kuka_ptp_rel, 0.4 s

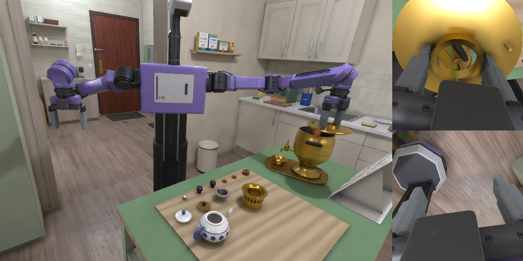R joints 142 115 54 132 -36 -148 83, 322 -428 283, 0 0 -100, 0 -100 0, 94. L joints 103 84 92 64 -48 -131 35, 422 675 337, 0 0 -100, 14 -99 0, 71. Torso joints 839. Base. Camera 1182 -64 578, -93 17 -34, 16 99 6

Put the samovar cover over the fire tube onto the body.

R: PTP_REL {A1 -0.23, A2 0.17, A3 0.34, A4 0.03, A5 0.19, A6 -0.23, A7 0.00}
L: PTP_REL {A1 -0.01, A2 -0.26, A3 -0.06, A4 -0.24, A5 -0.04, A6 0.10, A7 -0.04}
L: GRIP(49.7)
SET_base({forward 0.0, left 0.0, turn_left 8.06})
